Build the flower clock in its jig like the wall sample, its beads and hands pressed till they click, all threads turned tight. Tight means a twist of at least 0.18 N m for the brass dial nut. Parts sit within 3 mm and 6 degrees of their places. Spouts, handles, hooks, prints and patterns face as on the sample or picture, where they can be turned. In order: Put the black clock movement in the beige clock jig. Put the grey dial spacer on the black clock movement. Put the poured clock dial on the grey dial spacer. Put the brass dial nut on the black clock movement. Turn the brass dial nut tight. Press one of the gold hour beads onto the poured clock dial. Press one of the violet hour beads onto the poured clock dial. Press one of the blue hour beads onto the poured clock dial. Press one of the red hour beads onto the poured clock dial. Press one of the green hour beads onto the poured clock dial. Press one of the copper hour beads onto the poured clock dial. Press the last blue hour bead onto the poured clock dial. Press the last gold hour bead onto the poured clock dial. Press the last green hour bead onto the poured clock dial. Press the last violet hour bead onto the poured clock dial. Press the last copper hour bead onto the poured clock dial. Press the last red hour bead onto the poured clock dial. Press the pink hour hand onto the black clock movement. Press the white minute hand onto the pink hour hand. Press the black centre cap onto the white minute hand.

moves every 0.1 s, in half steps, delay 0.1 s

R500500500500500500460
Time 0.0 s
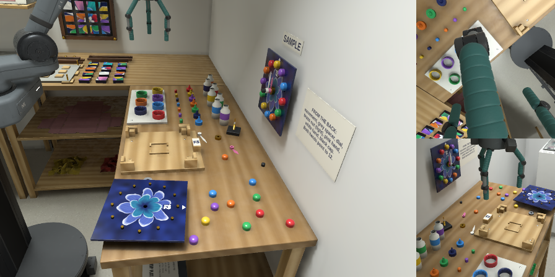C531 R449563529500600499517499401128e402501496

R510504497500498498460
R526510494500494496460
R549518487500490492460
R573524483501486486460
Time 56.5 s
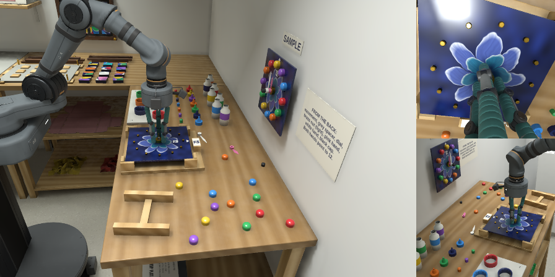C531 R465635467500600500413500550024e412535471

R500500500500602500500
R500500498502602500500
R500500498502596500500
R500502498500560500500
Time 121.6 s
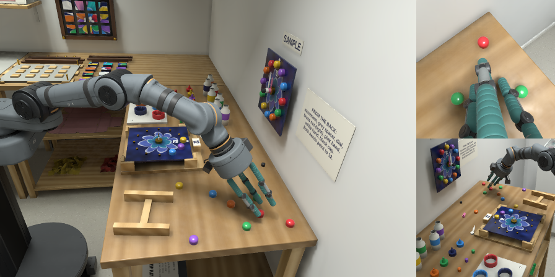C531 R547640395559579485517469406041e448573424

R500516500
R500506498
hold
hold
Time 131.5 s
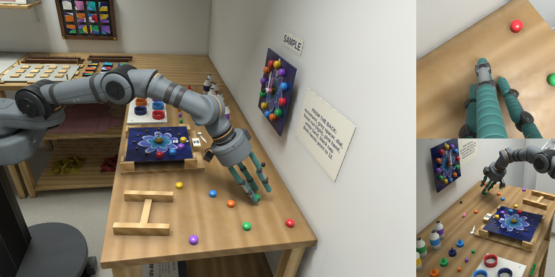C531 R547642411556582490525472407042e449573432

R500508500
hold
R500500500500500500485
hold
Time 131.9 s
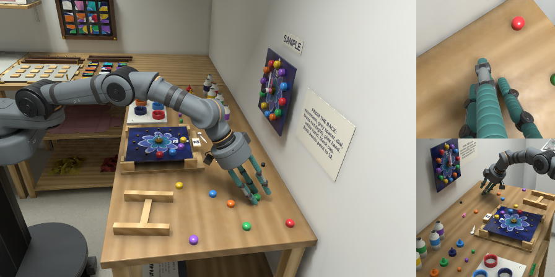C531 R547644411557582490525472407042e449573432

R500502500
hold
R500500500
hold
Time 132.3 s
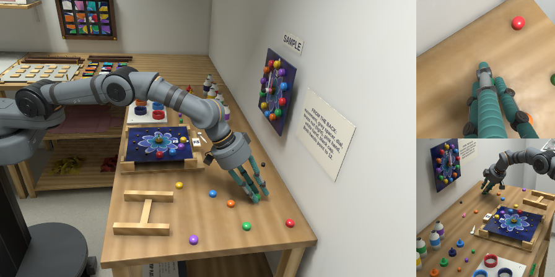C531 R547644411557582490525472407029e449574432

hold
R500500500500500500497
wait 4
R500484500500500500490
R496466502500504500490
R473460510500508500490e480452529
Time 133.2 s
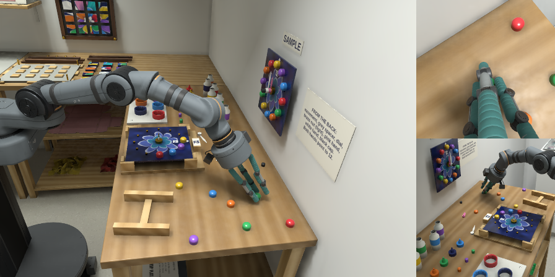C531 R547643411556582490525472407028e449573432

R443464524500512500500e461422551
R420472533498516502500e446408560
R406480538498516502500e440416562
R404486536500516502500
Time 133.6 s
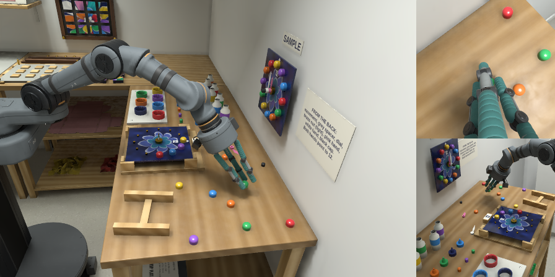C531 R535635416556581484515471405028e441558441

R404484538500516504500
R404484538500516504500
R404486538500516504500
R404486536498516502500
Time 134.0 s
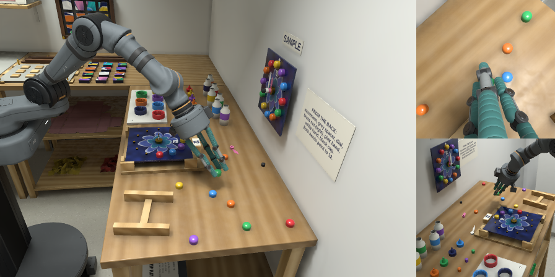C531 R514632424554581479505472404028e427544453

R404484536498516502500
R404484538500518502500
R404486538500518504500
R404490536500516504500
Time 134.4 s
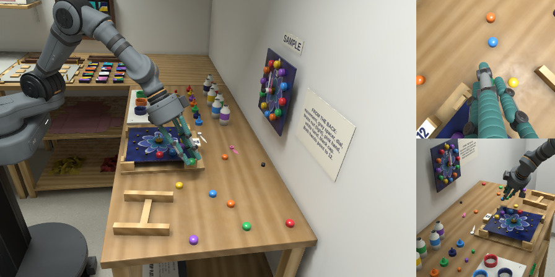C531 R494628432551581473494472404028e410537465

R402492536500516502500
R402496538500516502500
R404498538498518502500
R412502536498516502500
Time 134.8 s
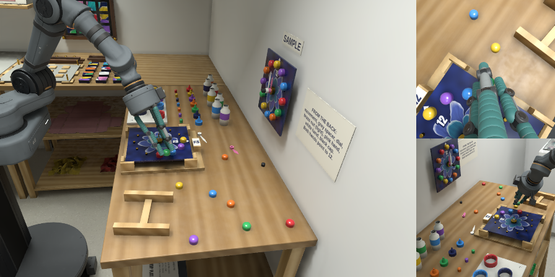C531 R473626440548582468484472405028e393533475

R422502531498514502500
R447510519500510502500
R473514510500506502500
R490514505
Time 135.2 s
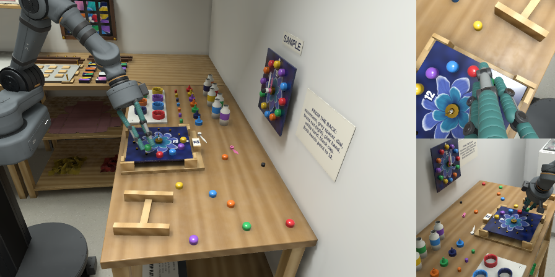C531 R459627445545582463476471407028e380531481

R496506502
hold
hold
hold
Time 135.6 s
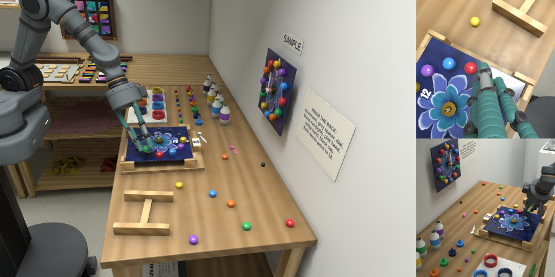C531 R458629446544582463475471407028e380532481

R500512502
R500522504
R500520502
R498514502
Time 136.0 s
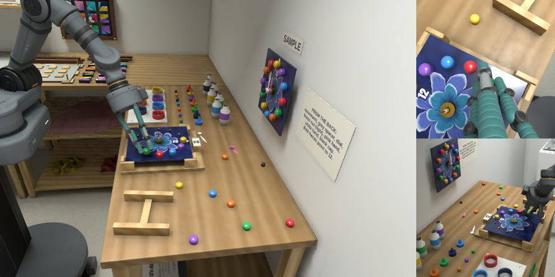C531 R458632446544582463475471407028e381533481

R498508500
hold
hold
R500500500
hold
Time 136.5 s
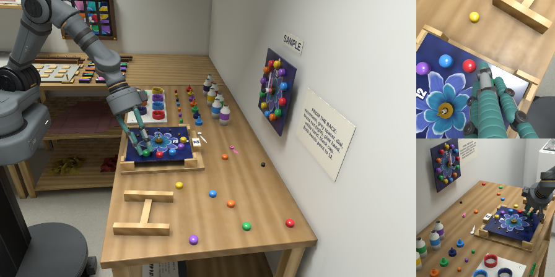C531 R458633446544582463475471407028e381534481

R500506500
R500512500
R500516500
R500522500
R500524500
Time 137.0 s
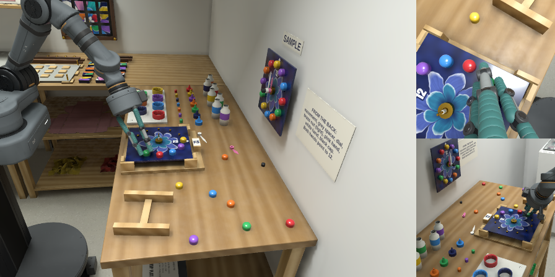C531 R458633446545581463475471408028e381535481

R500528500
hold
hold
R500518500
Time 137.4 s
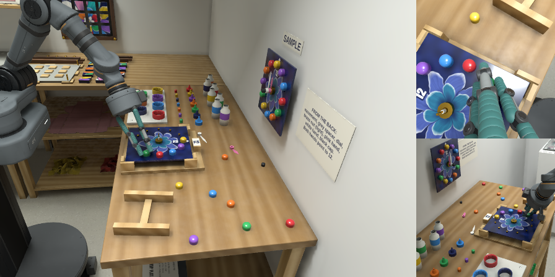C531 R458633446545581462475471408027e381535481

R500512500
R500502500
R500496500
R500494500
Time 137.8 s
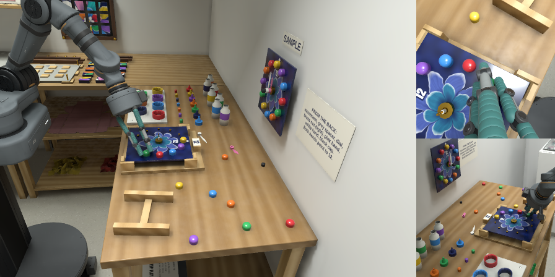C531 R458633446544582463475471407028e381535481

hold
hold
hold
R500502500
R500506500500500500510
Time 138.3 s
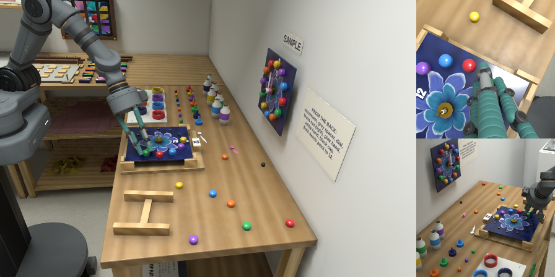C531 R458633446544582463476471407028e381534481

R500504500500500500509
R500502500
hold
R500498500
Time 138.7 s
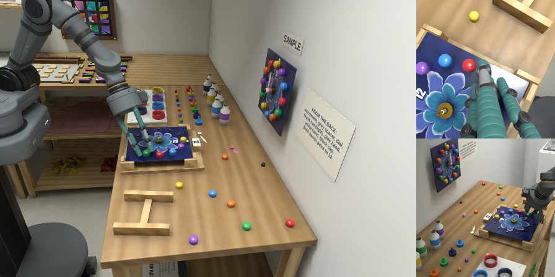C531 R458633446544582463475471407037e382534481

R500486500500498500500
R506472502502492502505
R528468506502484506500
R559474510503478510500
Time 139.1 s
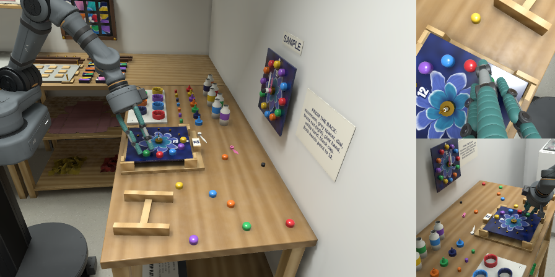C531 R458630446544582464478471407037e381532481

R583488517505472512500
R595498520505470512500
R602500522505470512500
R600502522505470510500
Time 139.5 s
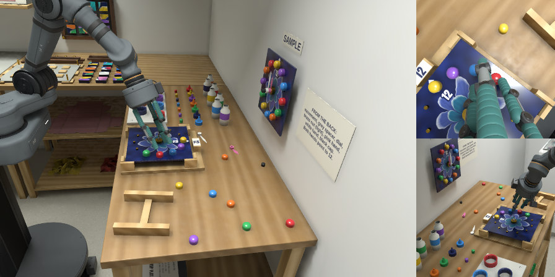C531 R474627450543587474498472404042e393531477

R602502522505470510500
R602504522507470510500
R602508524507468510500
R600512522505468510500e592554470
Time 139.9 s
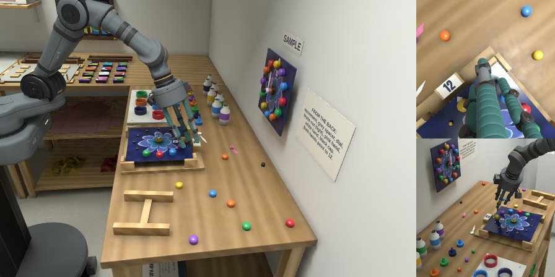C531 R495627454539591485520476405042e413536471

R600518522505470510500e594566472
R598524522506470508500e598578468
R589532518506472508500e592586464
R573536515504476506500
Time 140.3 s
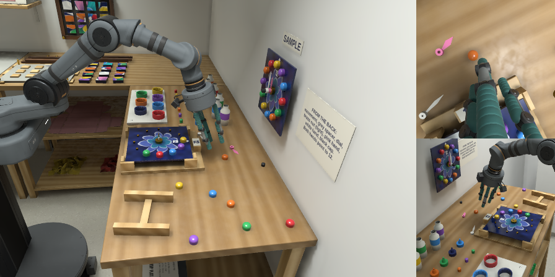C531 R516631459533594496543481411042e434550465

R549532513504484504500
R524524506502490500500
R510514503
R504506502
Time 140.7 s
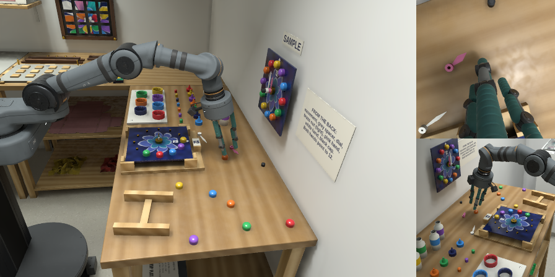C531 R526637461529596502554485417042e446565460

hold
hold
R502500500
hold
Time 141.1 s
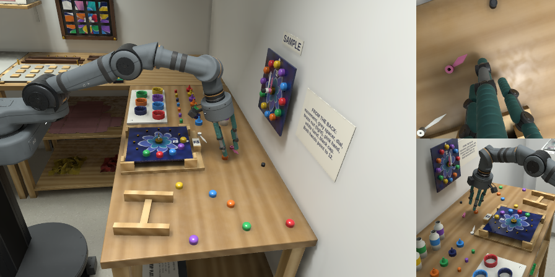C531 R527638462529596502554485417042e446565460

hold
R500514500
R500528502
R500534504
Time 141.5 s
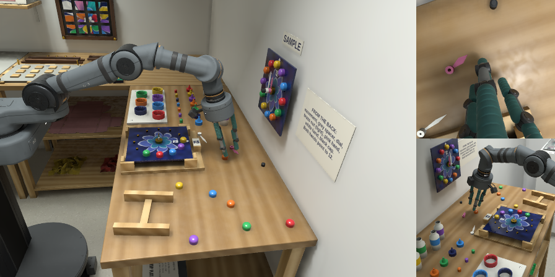C531 R527639462530596502554485417042e446566460

R500526504
R500516500
R500506498
hold
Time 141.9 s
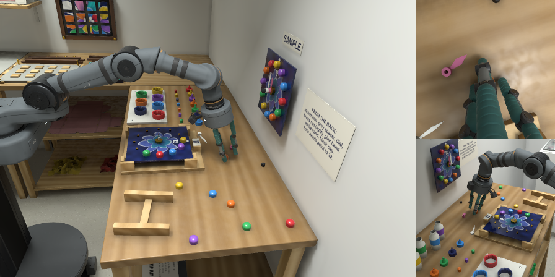C531 R527645462529596502554485417042e447567461

hold
hold
R500500500500500502485
hold
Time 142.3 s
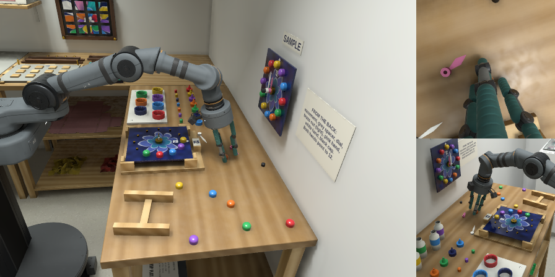C531 R527645462529596502554485417042e447567461

R502502500
hold
R500500500500500500497
hold
hold
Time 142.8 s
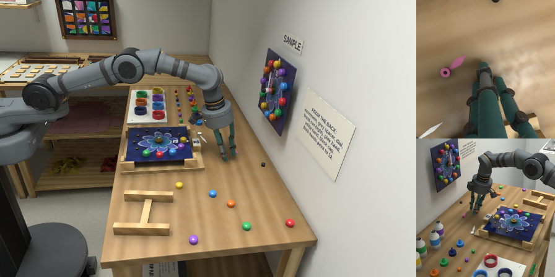C531 R527645462529596502554485417028e447568460

hold
R500482502500498498490
R494462500500492500490
R468444498500486500490
R439440492500480500500
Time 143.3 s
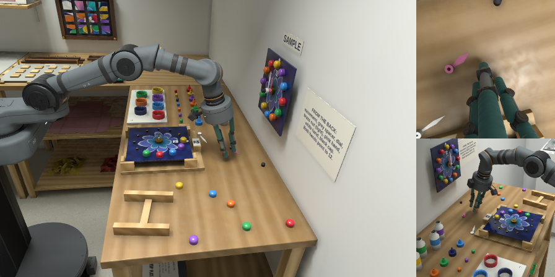C531 R527641462529596503557485419028e446566460

R413444493500476500500
R399456492500474502500
R393470489500474504500
R393476489500474504500
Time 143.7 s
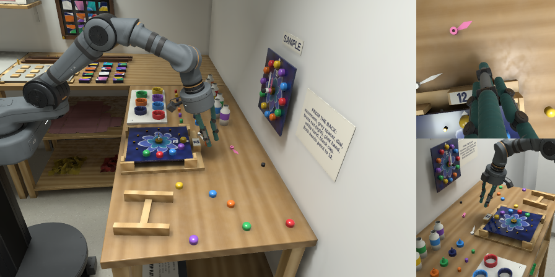C531 R507629460530595509571484431027e431545459

R391478489498474504500
R389478491498474504500
R389480491500474504500
R391484489500474504500e422466501
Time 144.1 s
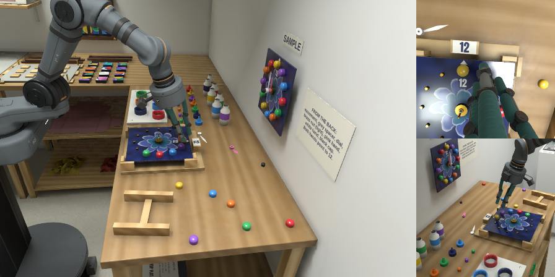C531 R487624458528595513581484444027e413532458

R391494487500474504500e426474505
R391504491500474504500
R397518490500476504500
R411528490500478504500
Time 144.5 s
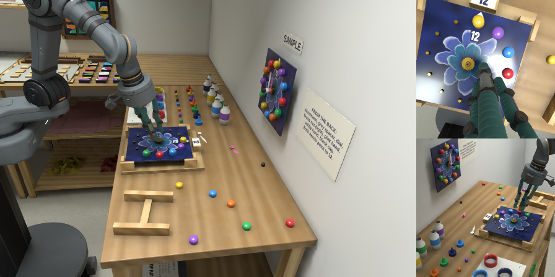C531 R461623456524595518591484462027e396525458

R439530492500484502500
R470526496498492502500
R488518497
hold
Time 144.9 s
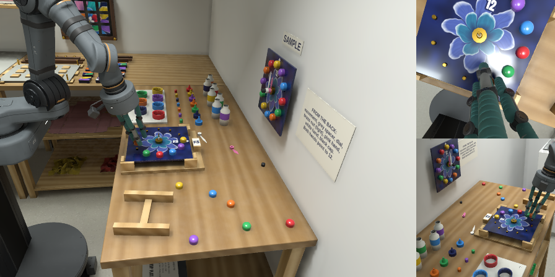C531 R450629455521596520595485471027e390524458

hold
R500500500
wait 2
R500512500
R500522498
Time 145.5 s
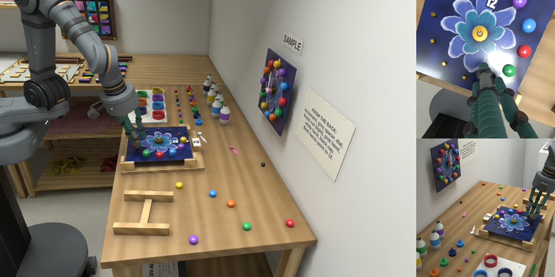C531 R449629454521596520595485471027e390524458

R500522500
R498516500
R498508500
hold
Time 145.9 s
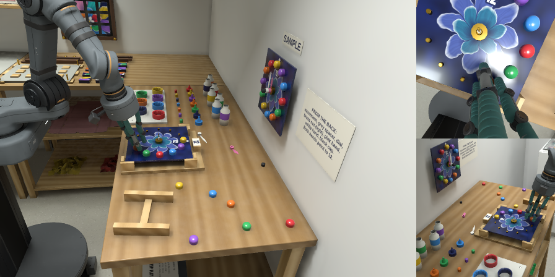C531 R449633454521596520595485471027e393524457

hold
R500506500
R500512500
R500516500
R500522500
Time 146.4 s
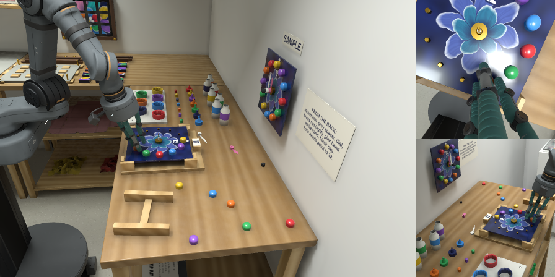C531 R449634454522596520595485471027e393524456

R500526500
R500526500
hold
R500526500
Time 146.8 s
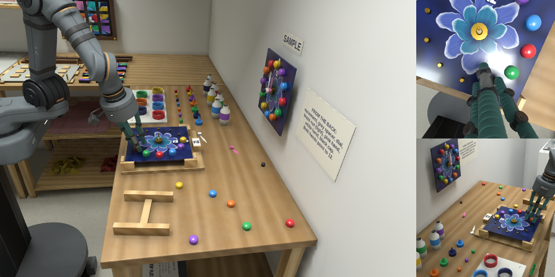C531 R449634454522595520594484471027e394524456

hold
hold
R500518500
R500510500
R500502500
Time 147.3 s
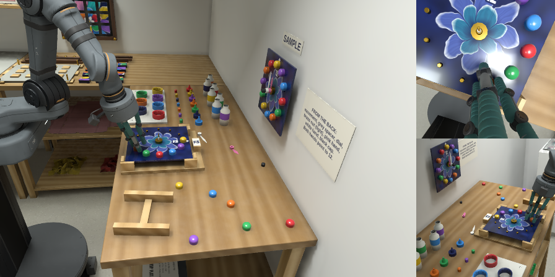C531 R449634454522596520594484471027e393524456

R500496500
R500494500
hold
hold
